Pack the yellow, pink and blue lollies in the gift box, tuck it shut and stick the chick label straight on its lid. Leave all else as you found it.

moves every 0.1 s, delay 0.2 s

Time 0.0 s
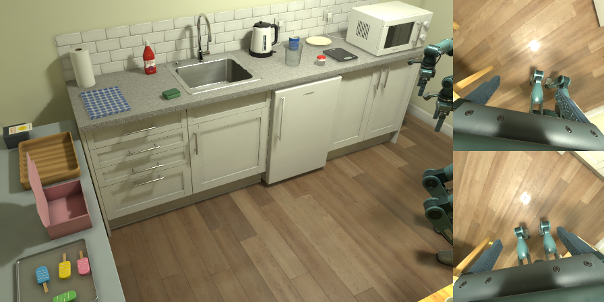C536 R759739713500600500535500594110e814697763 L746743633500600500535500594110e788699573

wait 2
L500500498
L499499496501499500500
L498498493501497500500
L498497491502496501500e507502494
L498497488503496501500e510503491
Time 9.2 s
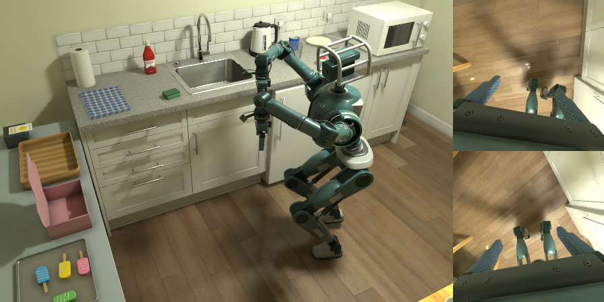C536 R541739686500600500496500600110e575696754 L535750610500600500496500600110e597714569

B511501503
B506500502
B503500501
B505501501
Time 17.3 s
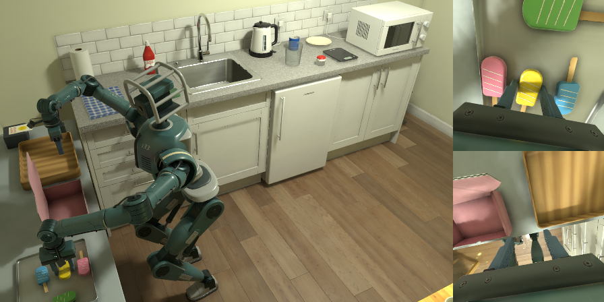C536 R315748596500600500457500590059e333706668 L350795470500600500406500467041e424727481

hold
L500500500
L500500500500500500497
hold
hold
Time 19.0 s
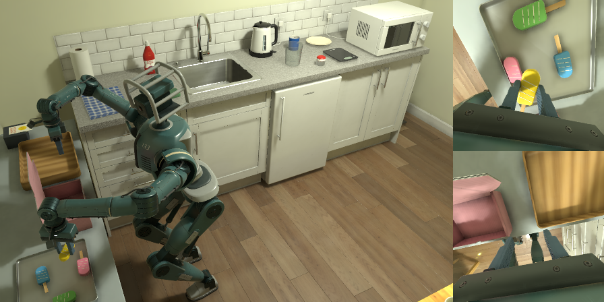C536 R315748596500600500457500590059e333705668 L355774475500600500401500513033e430721481

L515495514500538500500
L513497513500532500500
L509499511500525500500
L506499510500521500500
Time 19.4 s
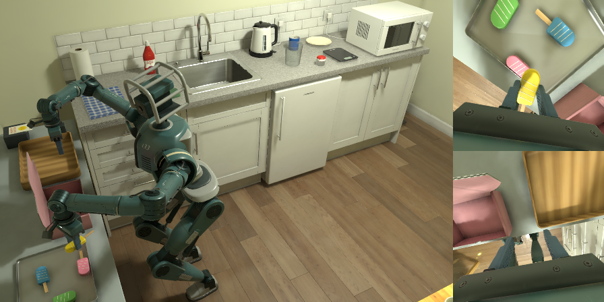C536 R315748596500600500457500590059e333706668 L362772482500600500426500568033e438722480

L503499513500519500500
L499500518500517500500
L490500527500514500500e487493504
L481500536500509500500e477488508
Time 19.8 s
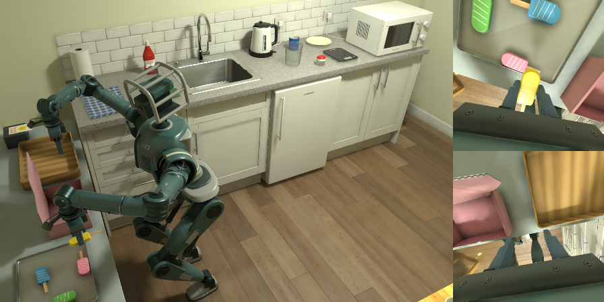C536 R315748596500600500457500590059e333706668 L364771487500600500447500585033e439723479

L474500541500504500500
L471500542
L469500543
L469500543500500500500e461490521
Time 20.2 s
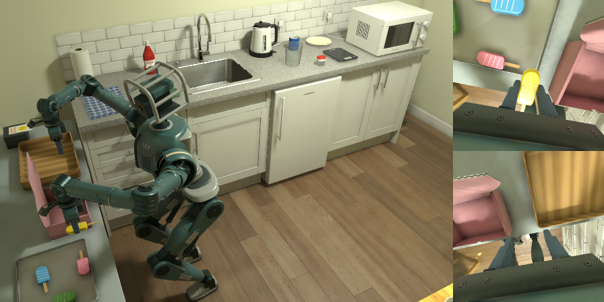C536 R315748596500600500457500590059e333705668 L355771502500600500457500590033e430719482

L470500543e462491523
L470499543e463493525
L469500543e463496527
L469500543e464498530
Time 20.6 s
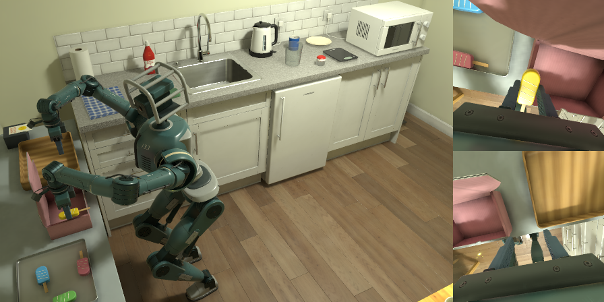C536 R315748596500600500457500590059e333706668 L340771524500600500457500590033e409714493

L469500543e465499533
L470500542e466501535
L472500539e470503534
L475500535e474504533
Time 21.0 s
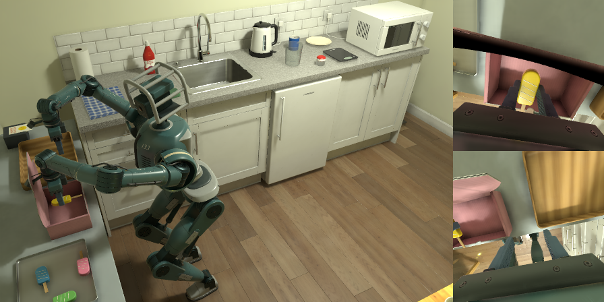C536 R315748596500600500457500590059e333706668 L328772540500600500457500590033e397714504

L481500526
L489500516
L495500506
hold
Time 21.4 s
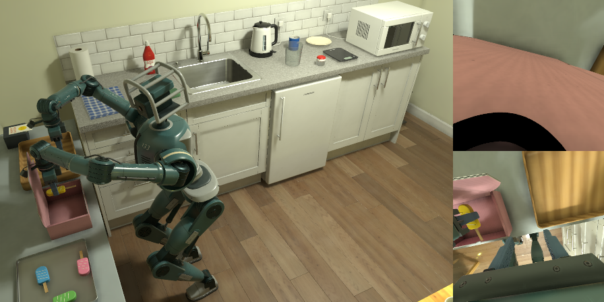C536 R315748596500600500457500590059e333705668 L318772553500600500457500590033e386715518

hold
hold
L500509501
L500520502
L501531501
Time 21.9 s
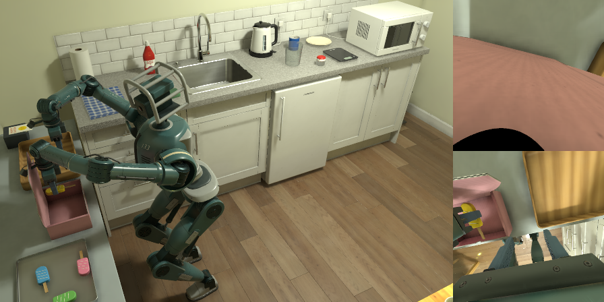C536 R315748596500600500457500590059e333706668 L317772554500600500457500590033e385716519

L500537500
L500536500
L500531500
L500522500
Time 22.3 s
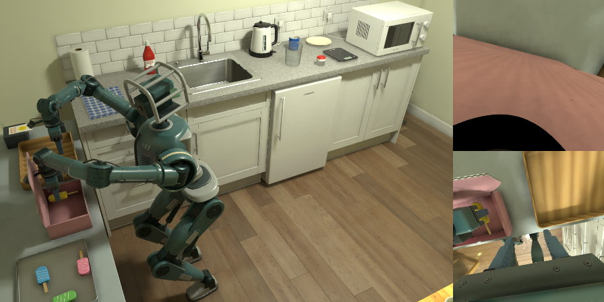C536 R315748596500600500457500590059e333706668 L317784555500600500457500590033e383721518

L500515500500500499514e499504501
L500508500
L500502500500500500500
hold
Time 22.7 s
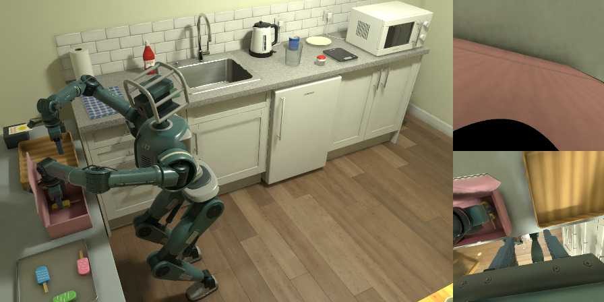C536 R315748596500600500457500590059e333705668 L317794555500600500458500591039e382726517

hold
hold
L500491500
L500480500
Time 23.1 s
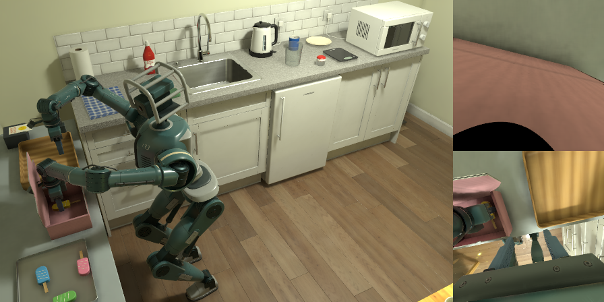C536 R315748596500600500457500590059e333705668 L317795555500600500458500591047e381726517

L500467500
L501458499
L504455493
L509460484500500500503
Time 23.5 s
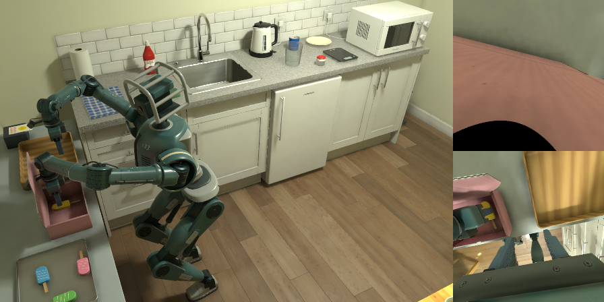C536 R315748596500600500457500590059e333706668 L317785555500600500458500591047e382722518

L517475471
L523489461e527490469
L526497455e531494465
L527500455500500500503e532498466
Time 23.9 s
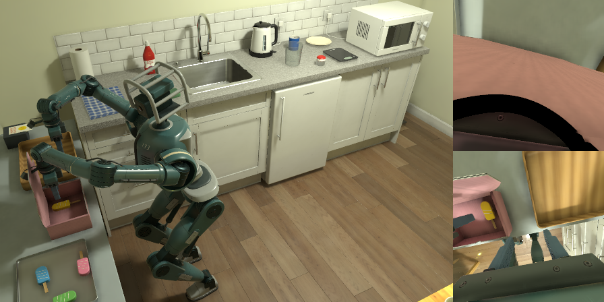C536 R315748596500600500457500590059e333706668 L323770546500600500457500590050e389715513

L526502455e532502469
L526501456e532503472
L526501455e533504474
L526501455500498500500
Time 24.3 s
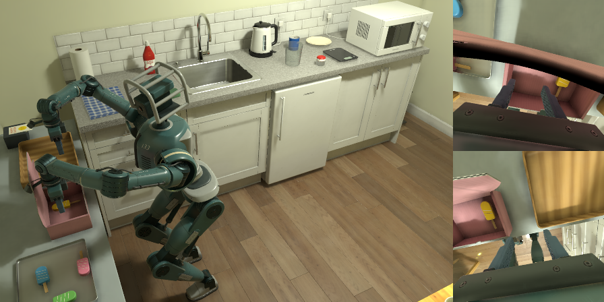C536 R315748596500600500457500590059e333706668 L334770526500600500457500590053e403714498

L523503459500492500500
L521504463500486499503
L517504470500483499500
L514504477500481499500
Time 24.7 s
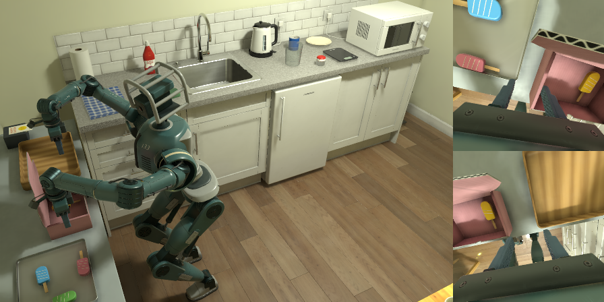C536 R315748596500600500457500590059e333706668 L346771506500600500448499585056e420717486

L511504482500481500500
L509504483500481500500e512499496
L509504483500478499500
L511505481500474499500
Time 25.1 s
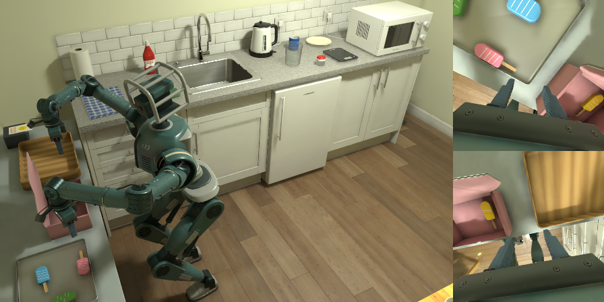C536 R315748596500600500457500590059e333705668 L352773497500600501426499567056e427718483

L514508475500466499500
L516509470500460500500
L518509468500456500500e520504495
L518509469500456499500e519503496
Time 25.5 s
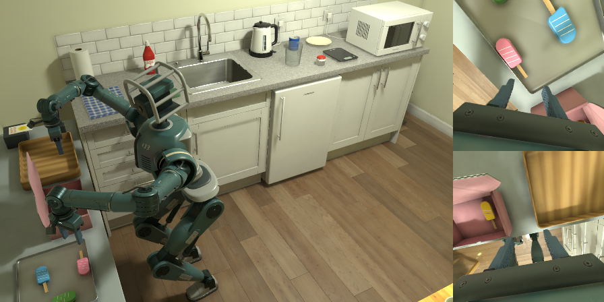C536 R315748596500600500457500590059e333705668 L357776488500600500405500532056e431720482

L515507474500463499500e514508495
L511506480500471500500e511510495
L507504487500482500500e507510496
L504501493500491500500e503505498
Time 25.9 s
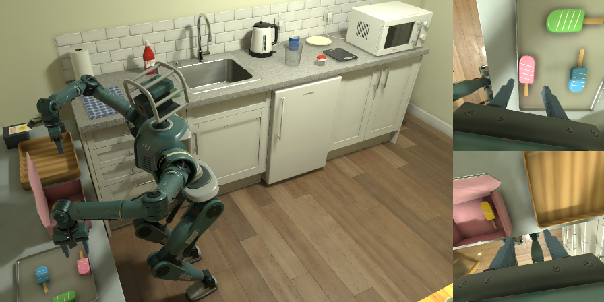C536 R315748596500600500457500590059e333705668 L364779476500600500404500473056e439722479

L502501497500496500500
hold
hold
L499507501
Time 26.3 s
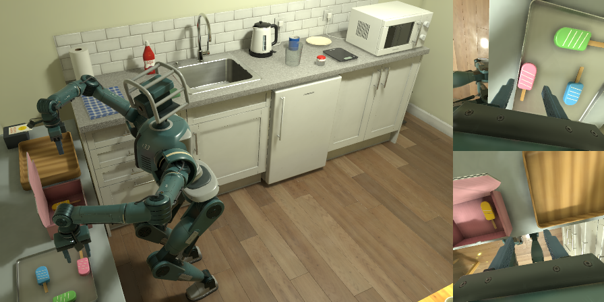C536 R315748596500600500457500590059e333706668 L366780473500600500408500460056e441725478

L498515501
R500500500 L498521501
L499522500
L500519500
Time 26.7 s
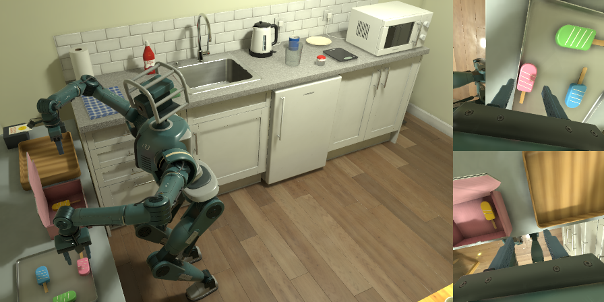C536 R315748596500600500457500590059e333706668 L365784473500600500408500460056e441726478

L500517500
L500513500
L500510501
L500505501
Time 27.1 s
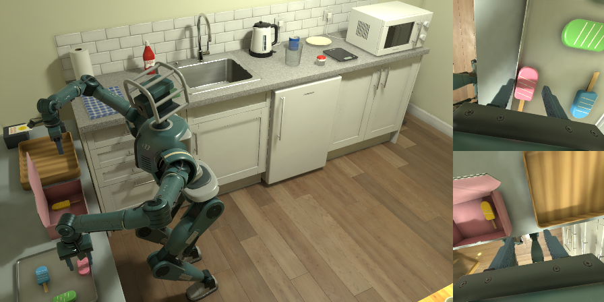C536 R315748596500600500457500590059e333706668 L365792473500600500408500460056e440729477

L500504501
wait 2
L500501500
L499499500
L495499498
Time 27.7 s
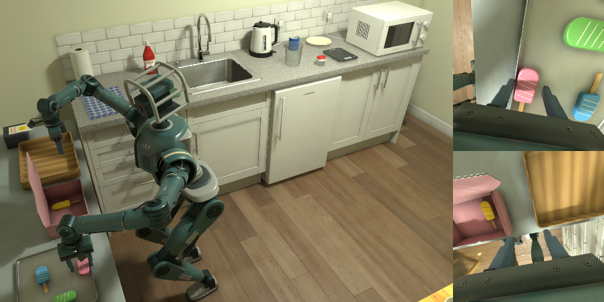C536 R315748596500600500457500590059e333705668 L365793473500600500408500461056e440729477

L490499496
L488499496
L489499496
L493500497
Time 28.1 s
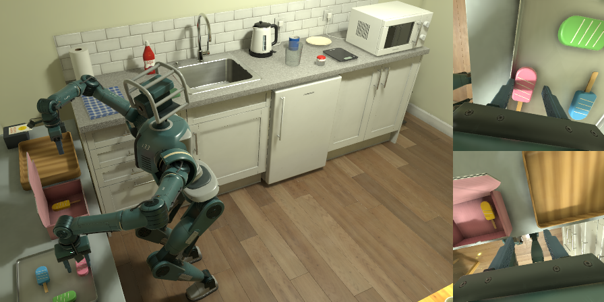C536 R315748596500600500457500590059e333706668 L362793472500600500408500460056e438729478

hold
hold
hold
L502503502500500500497
L503506503e502498500
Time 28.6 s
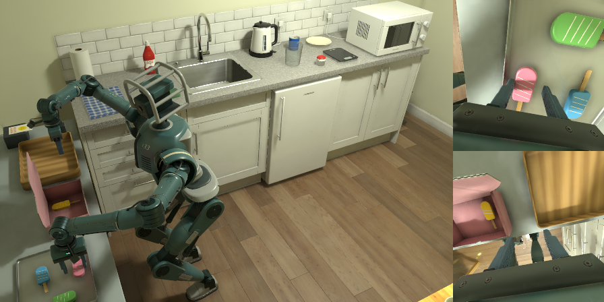C536 R315748596500600500457500590059e333705668 L360793471500600500408500460056e435729478

L503505502500500500497
hold
L500500500500500500497
hold
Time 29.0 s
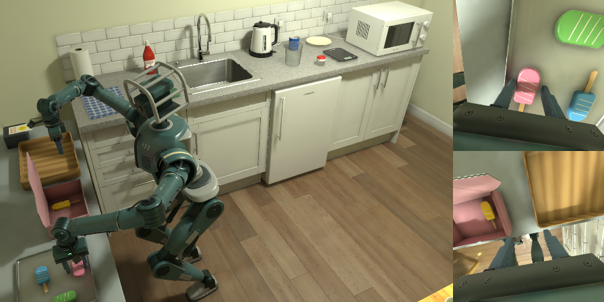C536 R315748596500600500457500590059e333705668 L361795472500600500408500460050e436728478

L500500500500500500497
hold
L500500500500500500497
hold
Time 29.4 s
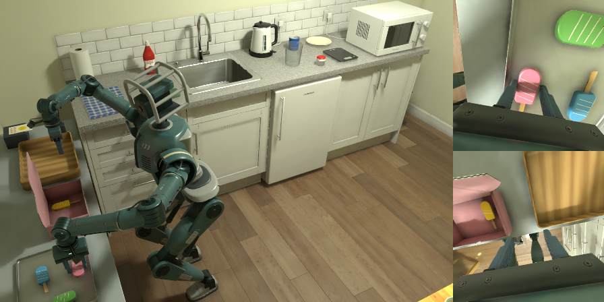C536 R315748596500600500457500590059e333705668 L361795472500600500408500460044e436728478

L500500500500500500497
hold
L500500500500500500497
hold
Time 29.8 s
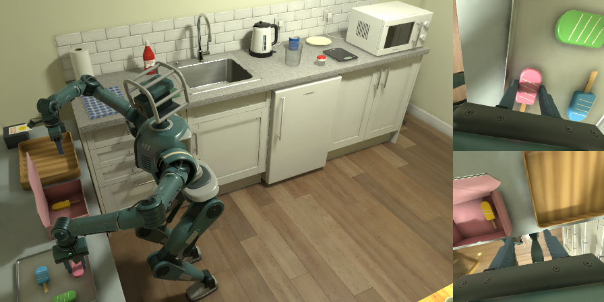C536 R315748596500600500457500590059e333705668 L361795472500600500408500460039e436728478

L500498500
L500490500500500500497
L500480500
L501469501500503500500
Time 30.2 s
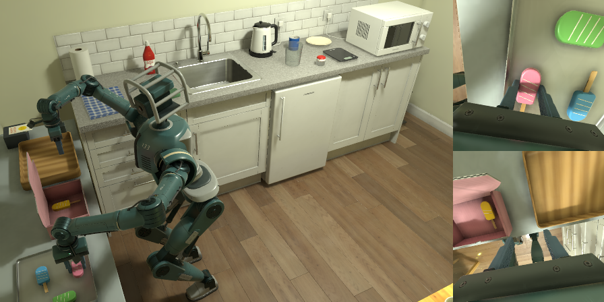C536 R315748596500600500457500590059e333705668 L361794472500600500408500460036e436728478

L501463503500508500497
L501468504500513500500
L502477505500517500500
L503486506500519500500
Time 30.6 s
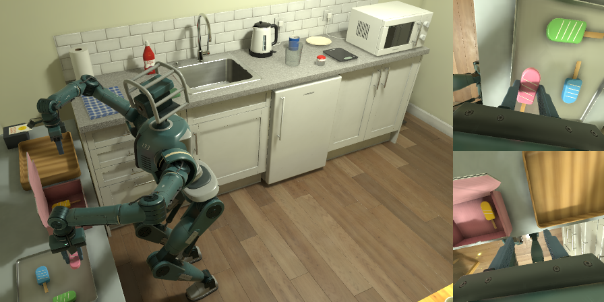C536 R315748596500600500457500590059e333705668 L361779473499600500404500471034e437724479

L503490507500520500500
L503493507499522500497e502496501
L503494509499527500500e503496501
L505493512500535500500e504499500
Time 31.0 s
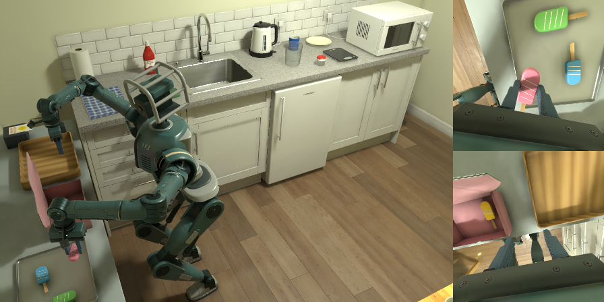C536 R315748596500600500457500590059e333705668 L362774476500600500400500497034e438724479

L506494513500541500500e505501499
L506496512500540501500e505501499
L505498511500535501500
L503498510500528500500
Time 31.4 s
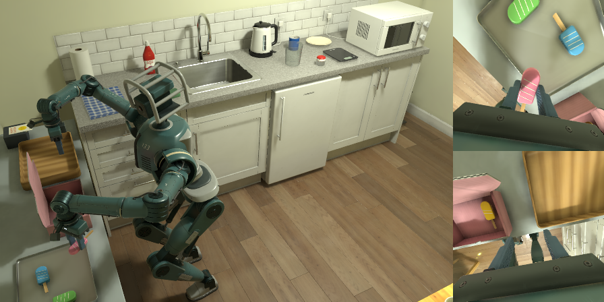C536 R315748596500600500457500590059e333705668 L364772481500600500413500548033e440723479

L501499509500522500500
L499500511500519500500
L496500514500518500500
L489499522500516500500
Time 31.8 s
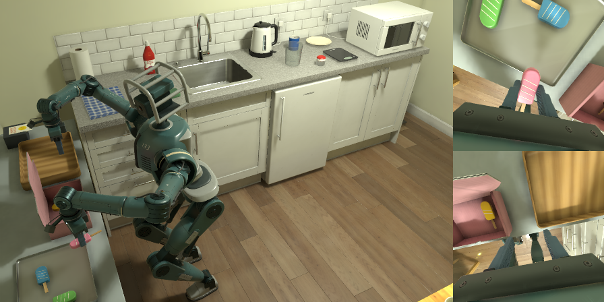C536 R315748596500600500457500590059e333705668 L365771485500600500438500579033e441723479

L481499531500513500500
L474500538500507500500e470488510
L470500542e464486514
L468499542500500500500e462488517
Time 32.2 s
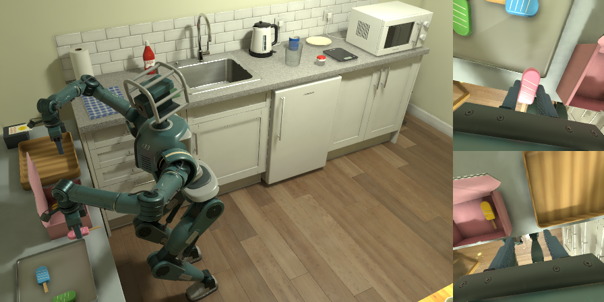C536 R315748596500600500457500590059e333705668 L359771496500600500457500590033e435722480

L468500542e459491520
L468500542e461493522
L468500542e462494524
L467500542
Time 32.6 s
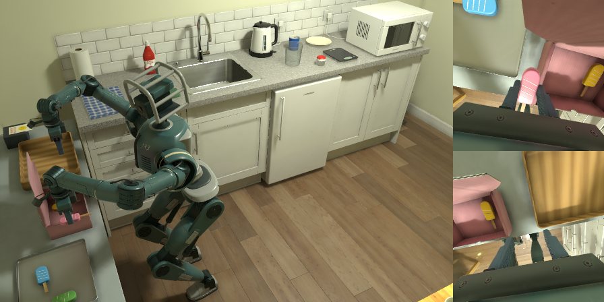C536 R315748596500600500457500590059e333706668 L345771514501600500458500591033e418717487

L468500541
L470500540
L473500535
L480500525
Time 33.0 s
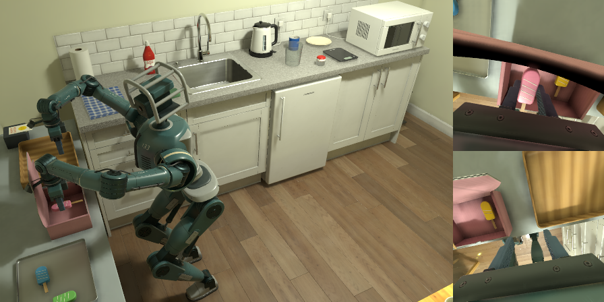C536 R315748596500600500457500590059e333705668 L331771532500600500458500591033e401715499

L488500515
L495500506
hold
hold
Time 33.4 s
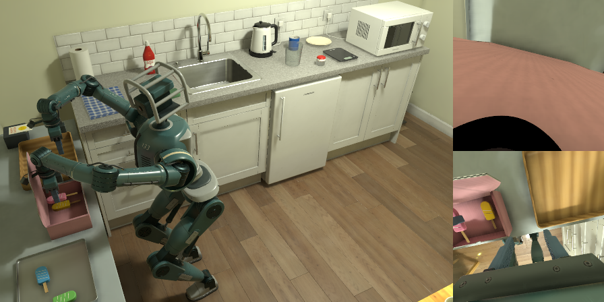C536 R315748596500600500457500590059e333705668 L323772542500600500458500591033e391716508

hold
hold
L500509500
L500521500e498505499
L500532500
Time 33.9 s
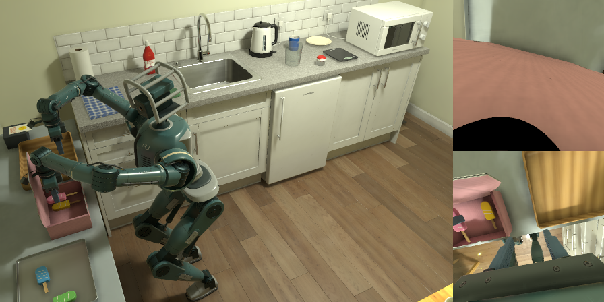C536 R315748596500600500457500590059e333705668 L323772542500600500458500591033e391716508

L500537501
L500536500
L500530500
L501523500
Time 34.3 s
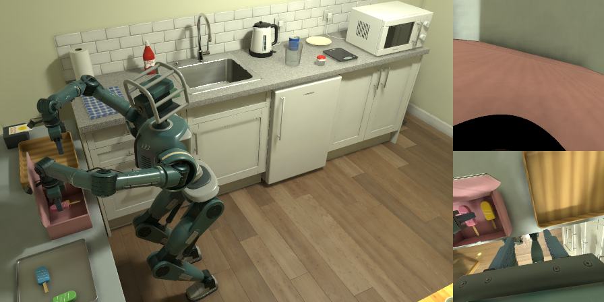C536 R315748596500600500457500590059e333706668 L323786542500600500458500591033e390721507

L500515500500500500514
L500507500
L500502500
hold
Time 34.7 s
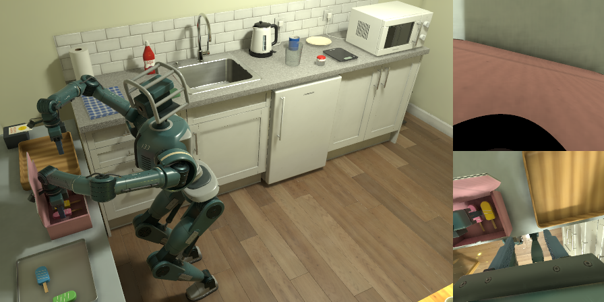C536 R315748596500600500457500590059e333706668 L323795542500600500458500591033e389726506

hold
hold
hold
hold
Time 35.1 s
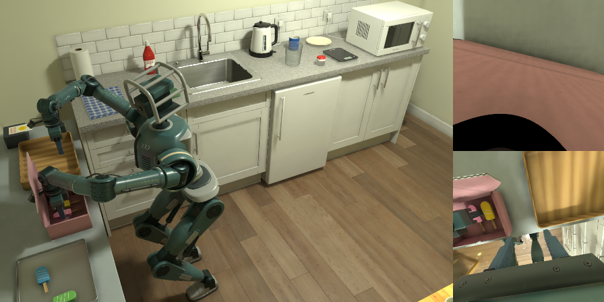C536 R315748596500600500457500590059e333706668 L323795542500600500458500591043e389726506

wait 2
L500490500
L500479500
L500466500
L501458498500500500503e506479504
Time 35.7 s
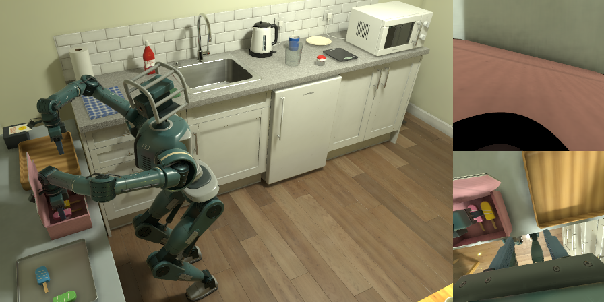C536 R315748596500600500457500590059e333706668 L323794542500600500458500591047e389725506

L506455492
L513460483
L521476470
L527491461
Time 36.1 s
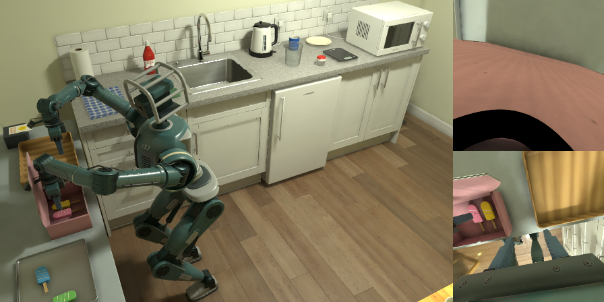C536 R315748596500600500457500590059e333706668 L324777541499600500458500591050e392717506

L530499457
L531500456500501500503e536501472
L531501457e536501476
L530501457
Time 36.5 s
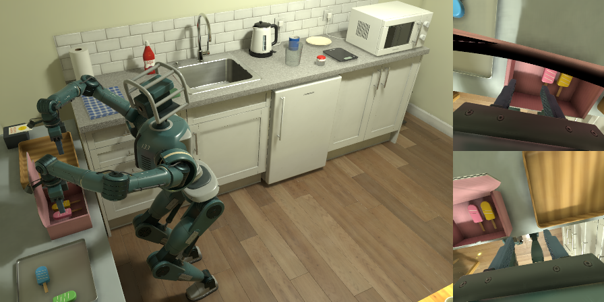C536 R315748596500600500457500590059e333706668 L335770525499600500458499591050e405716495

L530501457
L530501456499499499500
L528502456499497499500
L524502458500494500503e530508489
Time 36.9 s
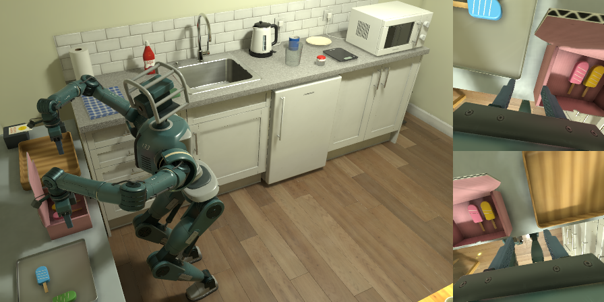C536 R315748596500600500457500590059e333706668 L349770506499600501458499591053e422718485

L515502464500489500500e519504494
L505503471500484499500
L497504479500482499500
L492505484500481500500
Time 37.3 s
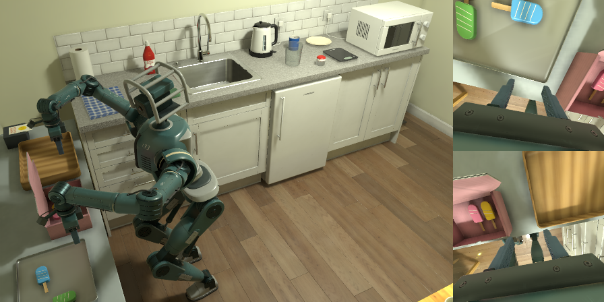C536 R315748596500600500457500590059e333705668 L359771489499600500450499587056e434722480

L490504488499481500500
L488503489500480500500
L485504489500477500500
L481505488500472499500
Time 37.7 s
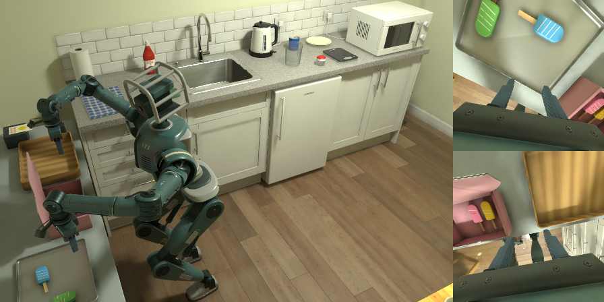C536 R315748596500600500457500590059e333705668 L357773481500600500428500569056e432722480

L475507485500464499500e473496510
L470509482500457500500
L469508480500454500500
L469509480500455500500
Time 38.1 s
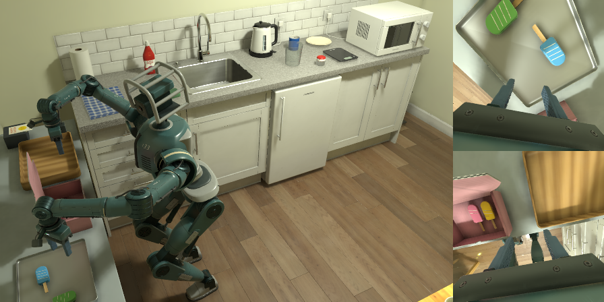C536 R315748596500600500457500590059e333705668 L349775475501600500405500532056e424722483

L473508483500461500500
L479506487500469500500
L487503491500480500500
L492502496500489500500
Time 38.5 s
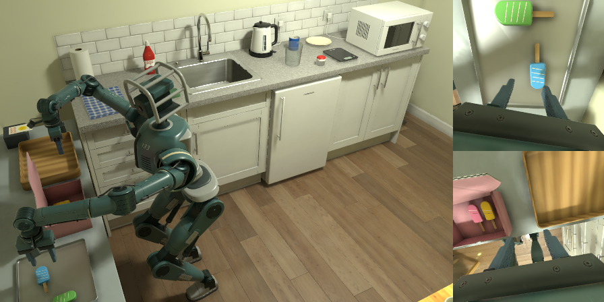C536 R315748596500600500457500590059e333705668 L336779467500600500405501468056e408725489

hold
L499500499499499501500
L500500499
L501500500500500500500
